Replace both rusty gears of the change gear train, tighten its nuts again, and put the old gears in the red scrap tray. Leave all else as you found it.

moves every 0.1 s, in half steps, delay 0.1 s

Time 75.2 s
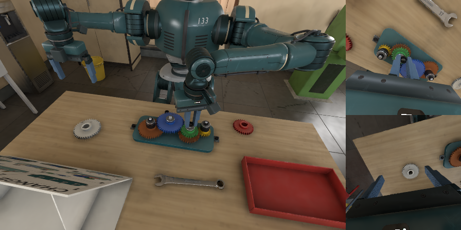C544 R417581378500600500599500485110e382549441 L515600344500600500401500489016e590542360

L493530454499608502500
L493530454499610502500
L493530454499610502500
L492532455500608500500
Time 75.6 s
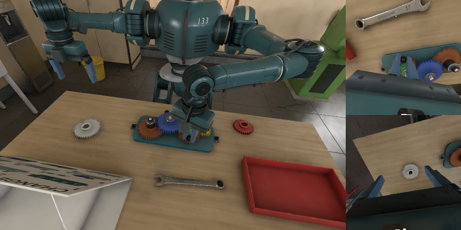C544 R417581378500600500599500485110e382549441 L514606334500600500422500563016e586548358

L494538457500606500500
L493546461499602502500e476520496
L496554475499582502500
L500552490499554502500
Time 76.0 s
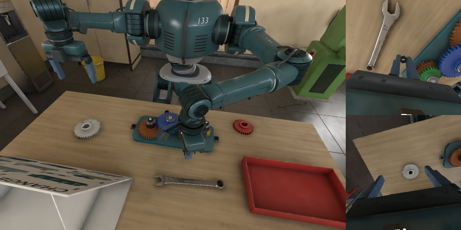C544 R417581378500600500599500485110e382549441 L512615325500600500486500599016e581553357

L501542498500528500500
L501528498
L499514502
L499504502
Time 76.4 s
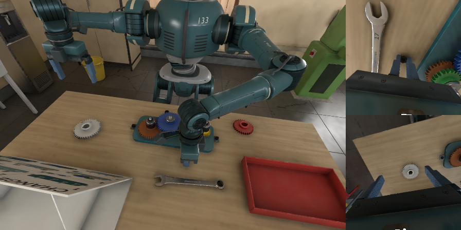C544 R417581379500600500599500485110e382549441 L512623324500600500503500600016e579557357

hold
L500502500
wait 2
L500502500500500500515
L500502500500500500514
L500502500
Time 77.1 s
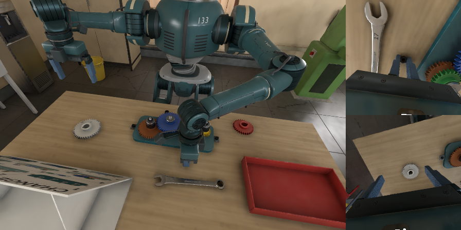C544 R417581379500600500599500485110e382549441 L512623325500600500503500600026e579557357

hold
L500490500500502500500
L500466500500508500500
L496442502500528500515
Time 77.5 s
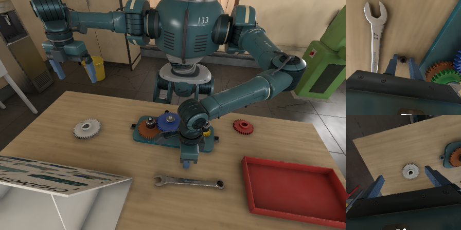C544 R417581378500600500599500485110e382549441 L512622325500600500504500600030e579557357

L490430510500560500500
L476436524502588501500
L460456540502602501500
L448474549500608500500
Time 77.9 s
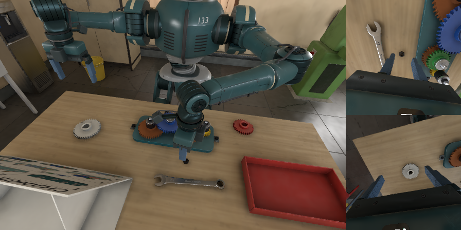C544 R417581378500600500599500485110e382549441 L510609327500600500543500590045e579551357

L446484553500612500500
L449486552501612498500
L450486551500612500500
L447486551502612501500
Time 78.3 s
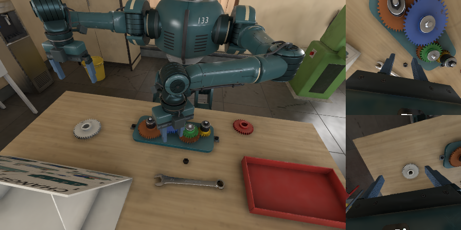C544 R417581378500600500599500485110e382549441 L499605338500600500595500532045e572549357

L447488555502612501500
L447486555500604500500
L447486551500592500500
L455488544500570500500
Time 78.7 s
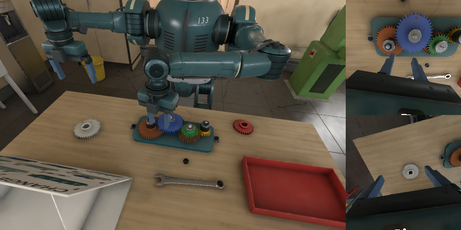C544 R417581378500600500599500485110e382549441 L488602349500600500589500454045e563548357

L469492530500544500500
L483496517500524500500
L493498507
L499500502502502501500
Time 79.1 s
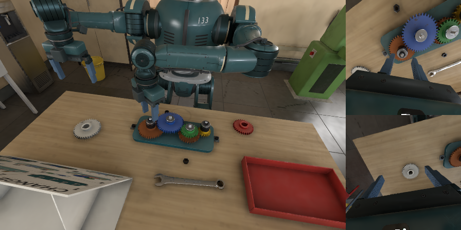C544 R417581379500600500599500485110e382549441 L481600356500600500565499424045e556548359

hold
L500500500500500500500
L500500500
hold
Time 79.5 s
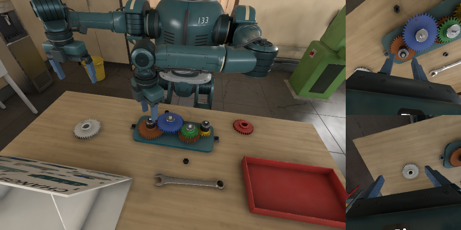C544 R417581378500600500599500485110e382549441 L481600357500600500565500424045e556548359

hold
L500516500500536500483
L499530502500566500500
L500534503500552500500
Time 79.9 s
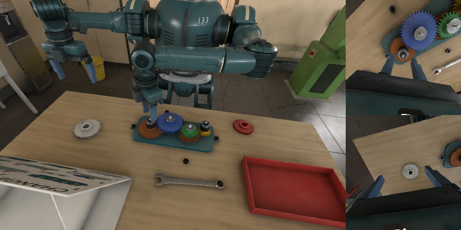C544 R417581379500600500599500485110e382549441 L481602357500600500551500414038e556548359

L499528502500520500500
L500518500
L500508500500500500481
hold
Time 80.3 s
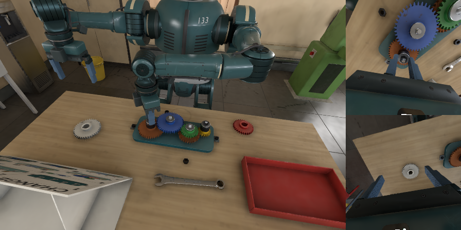C544 R417581378500600500599500485110e382549441 L481607357500600500537500407019e556552358

hold
hold
L500500500500492500500
L500500500500452500500
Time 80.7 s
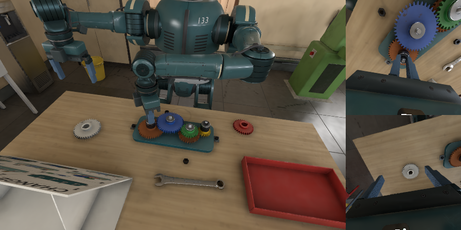C544 R417581378500600500599500485110e382549441 L481607357500600500537500407016e556552358

L500500500500410500500
L500500500500390500500
L500498500500386500500e497490500
L500498500500386500500
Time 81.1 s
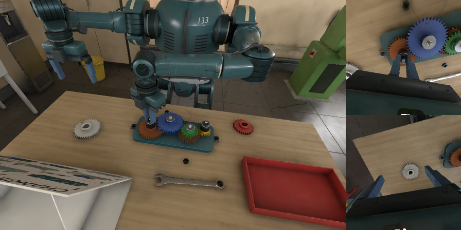C544 R417581378500600500599500485110e382549441 L481607357500600500590500456016e556551359

L500498500500386500500
L500498500500386500500
L500498500500384500500
L499498502498386499500
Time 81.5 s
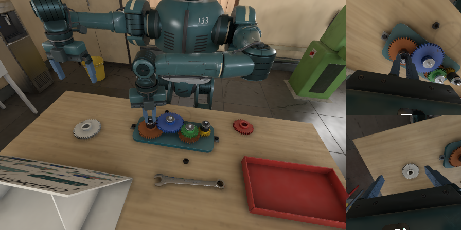C544 R417581378500600500599500485110e382549441 L481607357500600500596500527016e556550359

L499498502498384499500
L499498502500386500500
L499498502500386500500
L500498500500386500500
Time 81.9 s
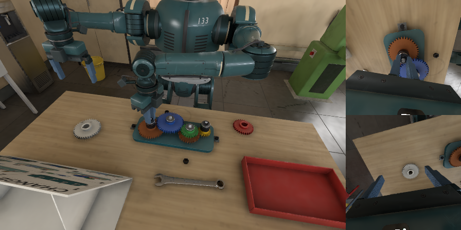C544 R417581378500600500599500485110e382549441 L481607357500600500535500594016e556549359

L500498500500386500500
L500498500498386499500
L500498500498384499500
L500498500500386500500
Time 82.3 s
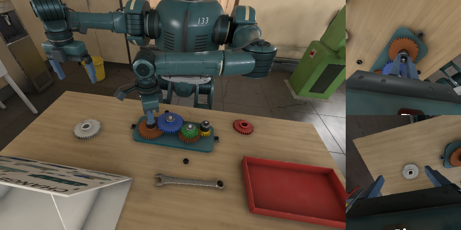C544 R417581378500600500599500485110e382549441 L481607357500600500453500588016e556548359

L500498500500386500500
L500498500498384499500
L500498500498386499500
L500498500498386499500
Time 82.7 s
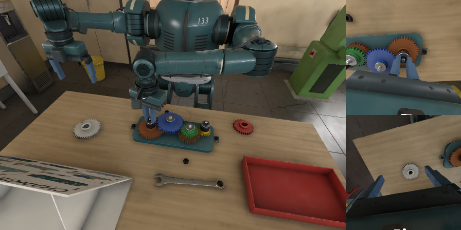C544 R417581378500600500599500485110e382549441 L481607357500600500406500535016e556547359

L500498500500384500500e496482502
L500498500500386500500
L500498500500386500500
L500498500501386498500
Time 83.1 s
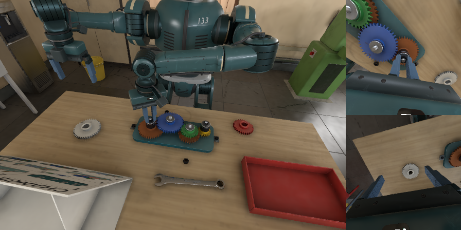C544 R417581378500600500599500485110e382549441 L481607357500600500411500454016e556544359

L500498500501390498500
L500498500498408499500
L500498500498430499515
L500498500500460500509
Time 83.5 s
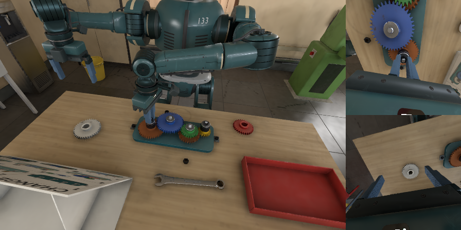C544 R417581378500600500599500485110e382549441 L481607357500600500465500406016e556543359

hold
hold
L500502500501508498500
L500502500501546498500
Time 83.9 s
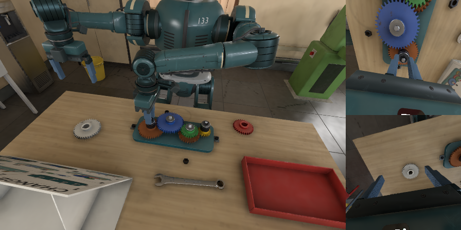C544 R417581378500600500599500485110e382549441 L481607357500600500476500403025e556542359

L500500500500588500500
L500500500500612500500
L500500500500614500500
L499500502502614501500
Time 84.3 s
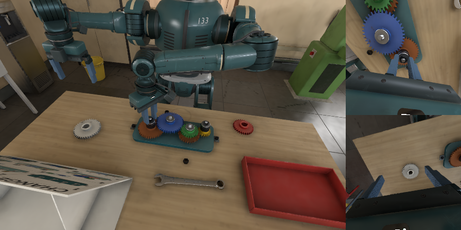C544 R417581378500600500599500485110e382549441 L481607357501600500423500436025e556544359

L500500500502614501500
L501500498500612500500
L500500500499612502500
L499500502499614502500
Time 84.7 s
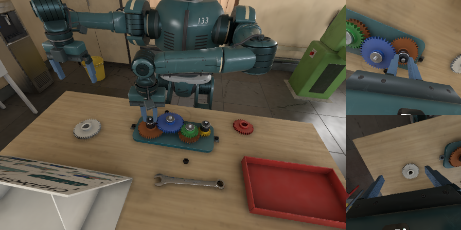C544 R417581378500600500599500485110e382549441 L481607357500600500401500514025e556546359

L500500500500614500500
L501500498500616500500
L500500500502616501500
L500500500500614500500
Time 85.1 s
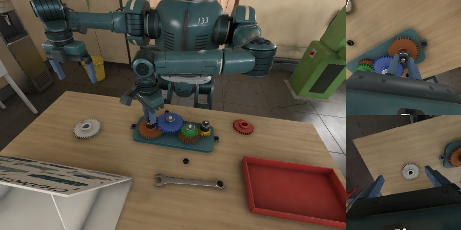C544 R417581378500600500599500485110e382549441 L481607357500600500444500583025e556547359

L500500500500614500500
L500500500500614500500
L500500500500612500500
L500500500500614500500
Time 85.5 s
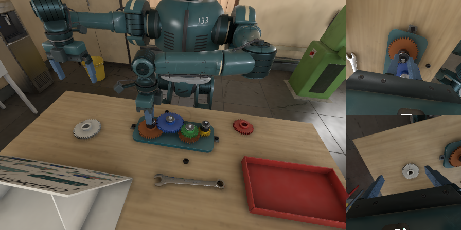C544 R417581378500600500599500485110e382549441 L481607357500600500534500594025e556549359

L500500500502614501500
L500500500502616501500
L500500500500614500500
L500500500500614500500
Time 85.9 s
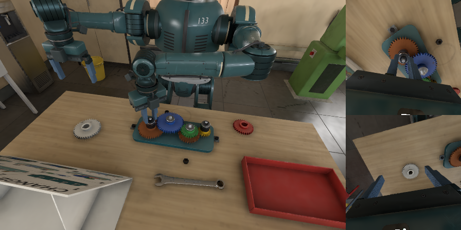C544 R417581378500600500599500485110e382549441 L481607357500600500592500538025e556550359

L500500500500614500500
L501500498500614500500
L500500500500610500500
L500500500500592500500
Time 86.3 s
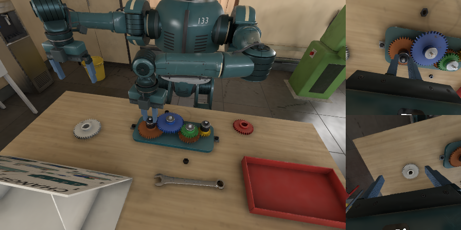C544 R417581378500600500599500485110e382549441 L481607357500600500591500457025e556551358

L500500500500568500486
L500500500500540500500
hold
hold
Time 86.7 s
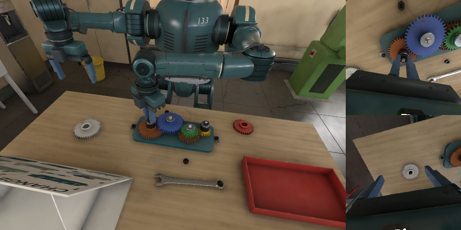C544 R417581378500600500599500485110e382549441 L481607357500600500572500431016e556551358

hold
L500500500500500500494
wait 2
L500500500500452500500
L500500500500406500500
L500500500500386500500
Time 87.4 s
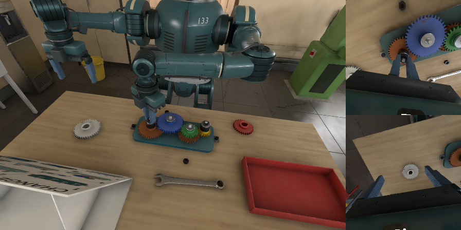C544 R417581378500600500599500485110e382549441 L481607357500600500580500440016e556551358

L500500500500388500500
L500500500500388500500
L500500500500386500500
L499500502498384499500
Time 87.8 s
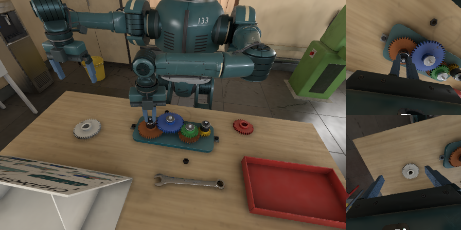C544 R417581378500600500599500485110e382549441 L481607357500600500598500518016e556551358

L499500502498386499500
L499500502500388500500e497492500
L500500500500386500500
L500500500500384500500
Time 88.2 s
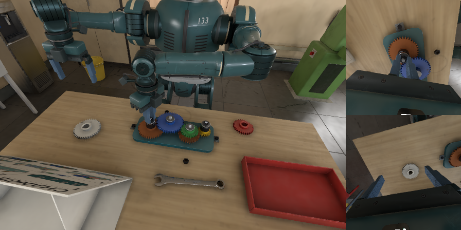C544 R417581378500600500599500485110e382549441 L481607357500600500543500590016e556549359

L500500500500384500500
L499500502500384500500
L499500502500386500500
L500500500500386500500
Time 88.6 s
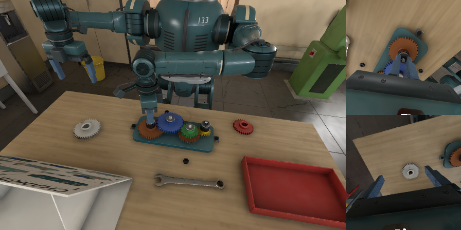C544 R417581378500600500599500485110e382549441 L481606357500600500462500592016e556548359

L500500500500386500500
L500500500498388499500e499488502
L500500500498386499500
L500500500500386500500
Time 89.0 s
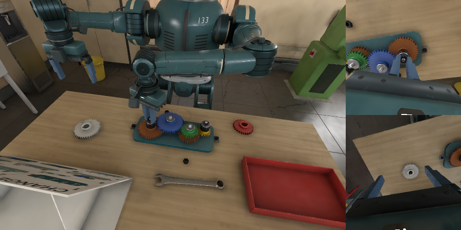C544 R417581379500600500599500485110e382549441 L481606357500600500410500544016e556547359

L500500500500384500500
L500500500500386500500
L500500500500386500500
L500500500500384500500
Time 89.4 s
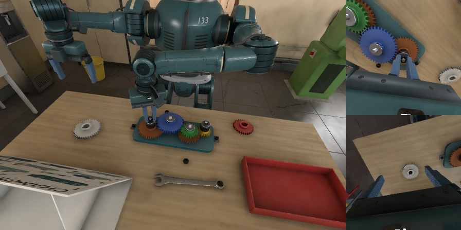C544 R417581378500600500599500485110e382549441 L481606357500600500412500453016e556545359

L500500500500390500500
L500500500501408498500
L500500500501430498514
L500500500500460500508
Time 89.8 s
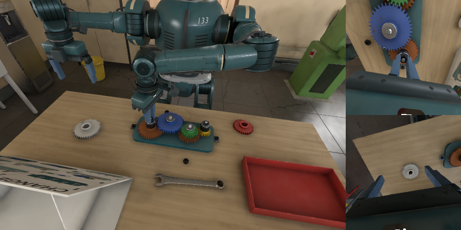C544 R417581378500600500599500485110e382549441 L481606357500600500460500408016e556544359

hold
hold
hold
hold
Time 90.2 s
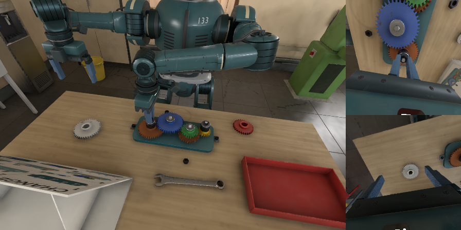C544 R417581378500600500599500485110e382549441 L481606357500600500477500403021e556543359

L500500500500508500500
L500500500500546500500
L500500500500588500500
L500500500500610500500
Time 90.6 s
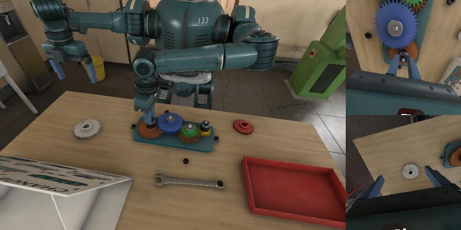C544 R417581378500600500599500485110e382549441 L481606357500600500464500407024e556543359

L500500500500616500500
L500500500500616500500
L500500500500614500500
L500500500500612500500
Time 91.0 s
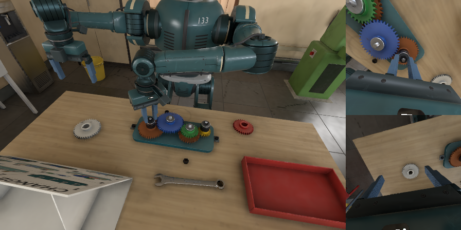C544 R417581378500600500599500485110e382549441 L481606357500600500407500463024e556545359

L500502500500614500500
L500502500500614500500
L500500500502614501500
L500498500502614501500
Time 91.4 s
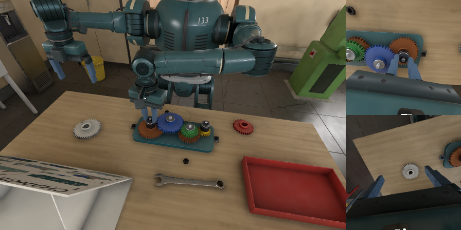C544 R417581378500600500599500485110e382549441 L481607357500600500410501544024e556547359

L500500500500614500500
L500500500500616500500
L500500500500616500500
L500500500502612501500
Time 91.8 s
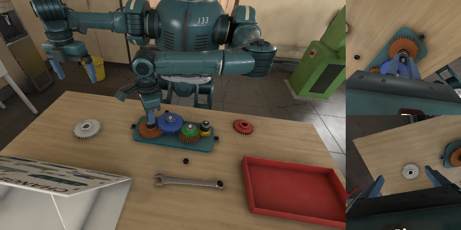C544 R417581378500600500599500485110e382549441 L481606357500600500473500596024e556548359

L500502500502614501500
L500500500500614500500
L500500500500614500500
L500500500500616500500
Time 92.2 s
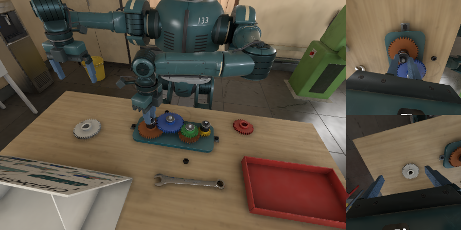C544 R417581378500600500599500485110e382549441 L481606357500600500561500579024e556550359

L500500500500612500500
L500500500502614501500
L500500500502616501500
L500500500500616500500
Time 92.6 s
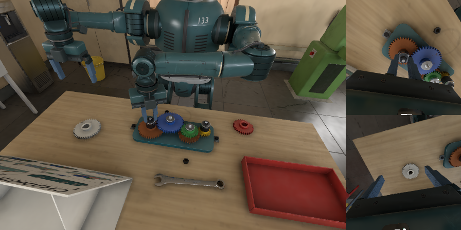C544 R417581379500600500599500485110e382549441 L481606357500600500600500508024e556551358

L500500500500612500500
L500500500500592500500
L500500500500568500500
L500500500500540500500
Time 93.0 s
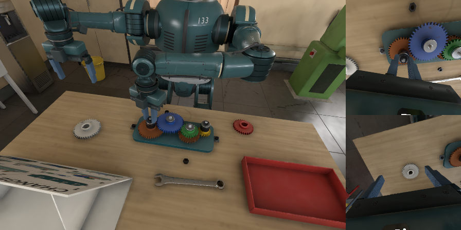C544 R417581379500600500599500485110e382549441 L481606357500600500583500445024e556551358

hold
hold
L500500500500498500487
hold
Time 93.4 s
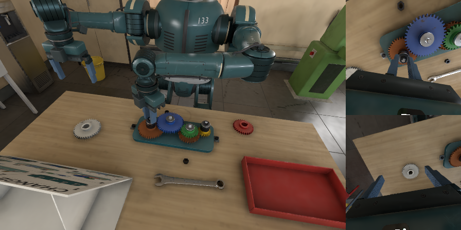C544 R417581378500600500599500485110e382549441 L481606357500600500572500431022e556551358

L500500500500500500500
hold
hold
L500500500500500500494
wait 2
L500500500500454500500
